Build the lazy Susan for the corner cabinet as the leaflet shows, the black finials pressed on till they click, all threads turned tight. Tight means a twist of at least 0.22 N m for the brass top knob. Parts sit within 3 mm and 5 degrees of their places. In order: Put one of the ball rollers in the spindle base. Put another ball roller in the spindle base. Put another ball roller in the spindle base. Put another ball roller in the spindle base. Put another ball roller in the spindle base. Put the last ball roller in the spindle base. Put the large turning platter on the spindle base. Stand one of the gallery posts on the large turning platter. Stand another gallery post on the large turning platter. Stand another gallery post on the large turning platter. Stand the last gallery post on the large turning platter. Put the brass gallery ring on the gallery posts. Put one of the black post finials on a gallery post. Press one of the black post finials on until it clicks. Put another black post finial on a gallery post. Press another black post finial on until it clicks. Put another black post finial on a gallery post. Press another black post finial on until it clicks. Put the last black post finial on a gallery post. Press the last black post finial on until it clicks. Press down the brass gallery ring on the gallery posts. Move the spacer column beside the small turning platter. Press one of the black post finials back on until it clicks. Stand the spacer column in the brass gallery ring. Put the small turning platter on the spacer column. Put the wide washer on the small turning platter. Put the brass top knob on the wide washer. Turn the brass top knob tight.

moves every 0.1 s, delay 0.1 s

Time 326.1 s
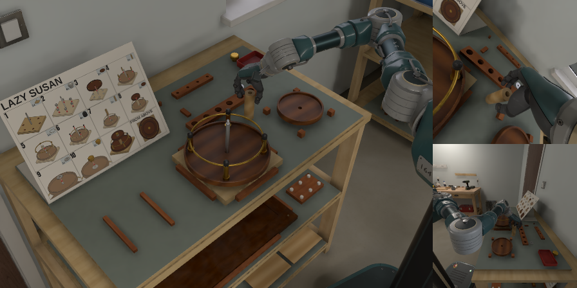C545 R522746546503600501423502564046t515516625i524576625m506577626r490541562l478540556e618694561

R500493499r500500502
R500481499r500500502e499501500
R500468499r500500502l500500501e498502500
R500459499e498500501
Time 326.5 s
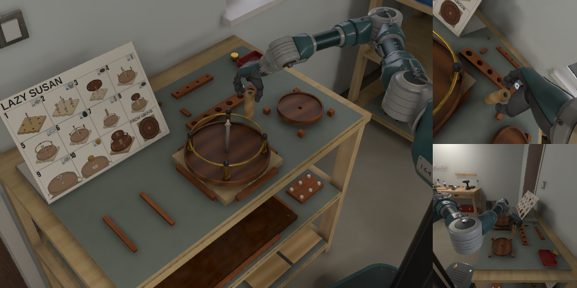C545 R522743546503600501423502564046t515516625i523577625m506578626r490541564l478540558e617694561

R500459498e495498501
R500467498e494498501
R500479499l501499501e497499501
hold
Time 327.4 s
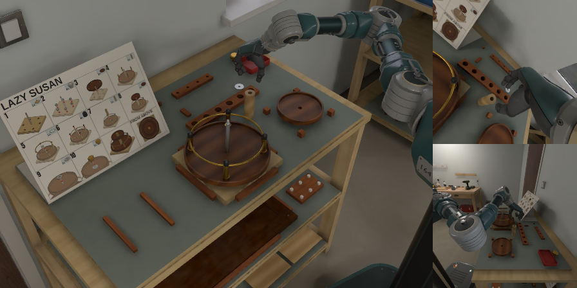C545 R522725546503600501423502563046t515516625i523577625m506578626r490541566l479539560e615693562

B506525500
B509539500
B512550500
B514557500
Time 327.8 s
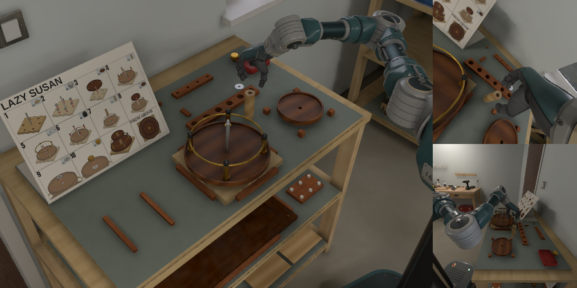C545 R524725540503600501423502563046t515516625i523577625m506578626r490541566l479539560e618693553

B515561501
B515562501
B514560500
B513554500
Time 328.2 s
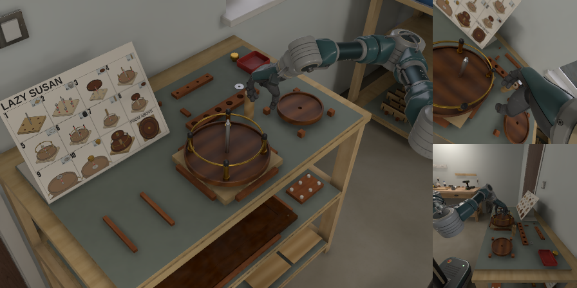C545 R531725511503600501423502563046t515516625i523577625m506578626r490541566l479539560e624693527

B511546500
R500500501 B509536500
B506524500
B502510500
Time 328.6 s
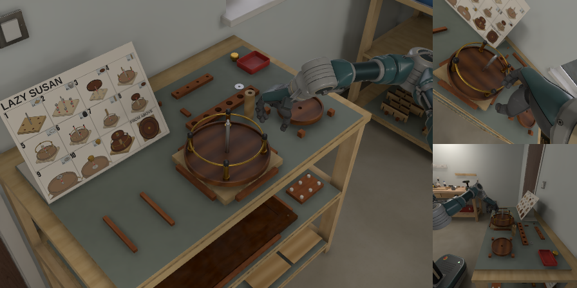C545 R536725491503600501423501563046t515516625i523577625m506578626r490541566l479539560e629693507

hold
hold
hold
hold
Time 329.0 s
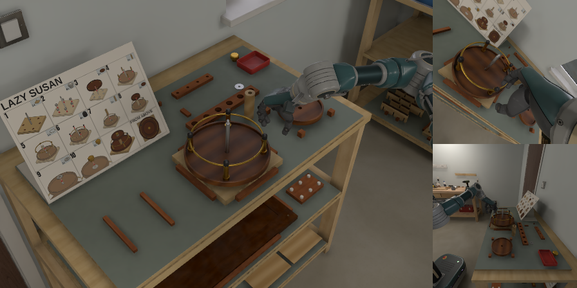C545 R537725490503600501423502563046t515516625i523577625m506578626r490541566l479539560e630693505

R501498496
hold
hold
hold
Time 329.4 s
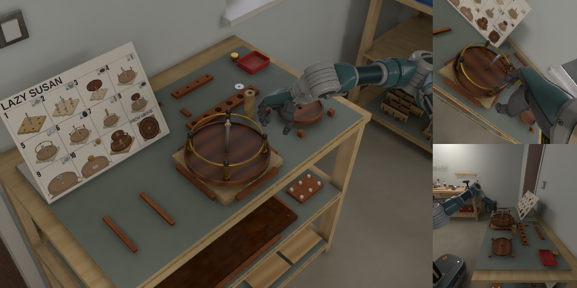C545 R537725489503600501423502563046t515516625i523577625m506578626r490541566l479539560e630693505

Ri500501500m500499500
Rt500494501i499508501m499492497
Rt500484501i496518501m499477482
Rt501477499i495524499m499469463
Rt501478497i494520497m500475458
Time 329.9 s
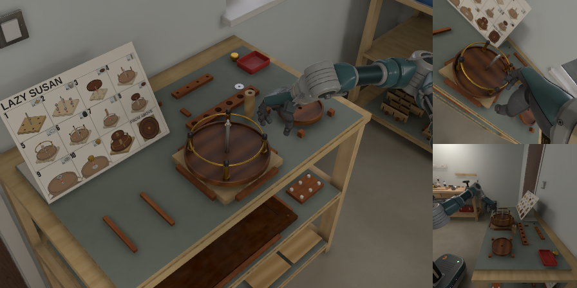C545 R537725489503600501423502563049t515513625i523582626m506573624r490541566l479539560e630693505

Ri495511497m501489468
Rm501497487
Rm501500494
hold
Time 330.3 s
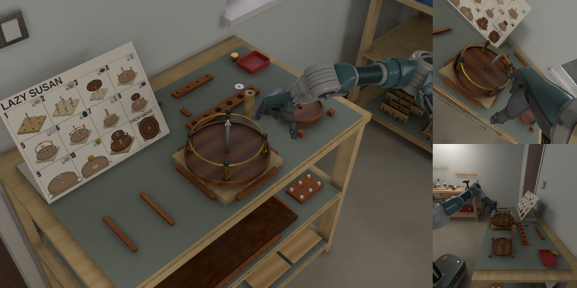C545 R537725489503600501423502563071t515489623i516605624m506543577r490541566l479539560e630693505

hold
Rm500500499
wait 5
R497500502t499512502i500489502
R494502505500500501500t499518502i500483502
R489509510499500502500t500517501i500484501
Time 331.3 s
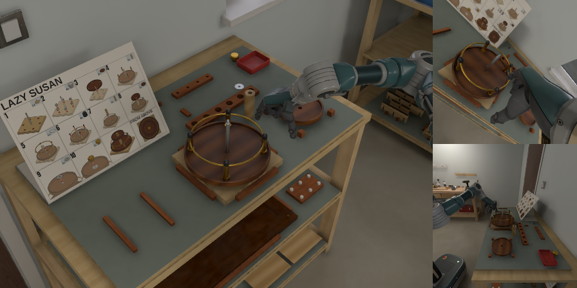C545 R536725489503600501423502563068t515490623i515603624m506543575r490541566l479539560e630693505

R487516512499500503500t500513500i500489500
R490518509t500512500i500489500
R495515504t500514500i500488500
R498508501t500513500i500489500e500504500
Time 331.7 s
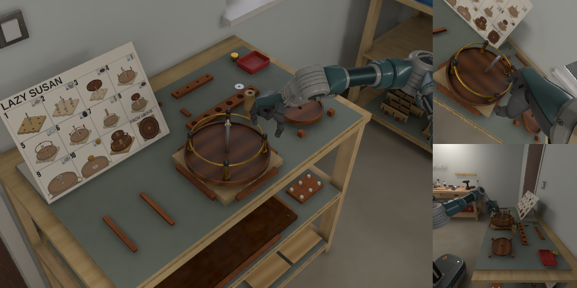C545 R531731494500600500423500563036t515512624i515582626m506543575r490541566l479539560e629693505

Rt500510500i500488500
Rt500508500i500489500
Rt500507500i500494500
Rt500503500i500496500
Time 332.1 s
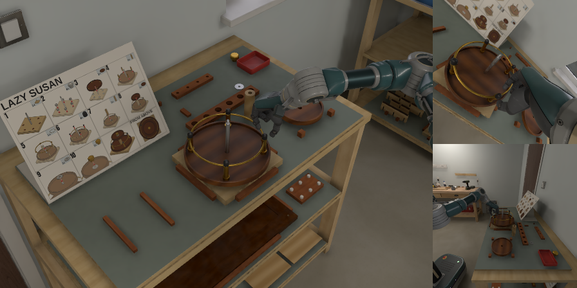C545 R531733494500600500423500563016t515525624i515568626m506543574r490541566l479539560e629694505

Rt500499500
Rt500504499i500492498m500500499r500500499l500500499
Rt500502500i500499500m500501500r500499500l501500500
Ri500497500l501500500
